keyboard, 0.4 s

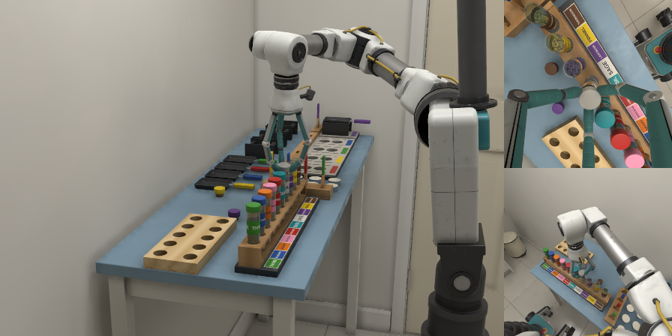R 77 468 1566, -1 100 10, 16 10 -98, 24, tips 0 -16 197, 17 11 199, -16 10 199. Base. Camera 1467, 0 29 96, 100 0 0

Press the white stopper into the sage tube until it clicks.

> d1 f18 w1 k4 l1 z26
